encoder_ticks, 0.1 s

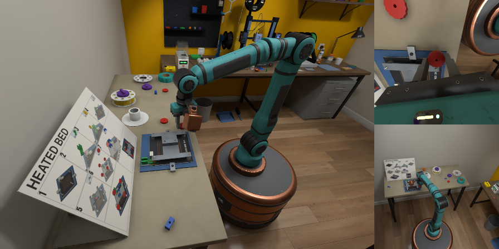R joints -29 -7 113 0 74 -93, 510 251 53, 0 0 -100, -84 -54 0, 41. Camera 424 906 563, 8 -79 -61, -99 -14 6
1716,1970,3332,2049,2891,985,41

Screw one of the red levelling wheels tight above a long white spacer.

1715,1971,3339,2049,2882,987,31
